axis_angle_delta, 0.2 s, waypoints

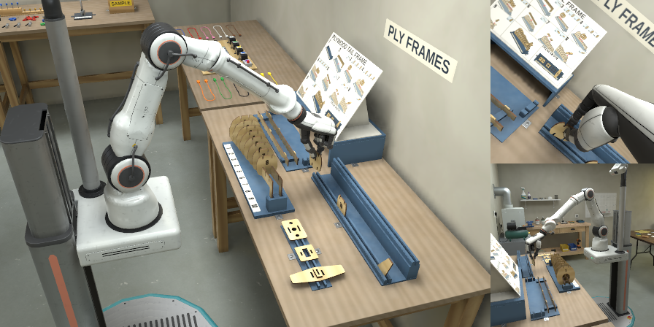R 698 124 144, 10 0 -99, 99 13 10, 0, tips 21 55 176, 23 75 178, 9 64 89, -14 60 80, -31 59 72. Base. Camera 101 -1164 1051, 21 80 -56, 97 -26 0

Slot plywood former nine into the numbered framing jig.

position: -0.9 -0.1 0.8; rotation: 0.12 0.09 0.99 4.0; thumb: 0.2 1.4 -0.5; index: 0.3 -1.4 -0.6; middle: 0.0 0.0 0.0; ring: -0.1 0.1 0.0; little: 0.1 0.0 0.0
base: 0.0 0.0 0.0
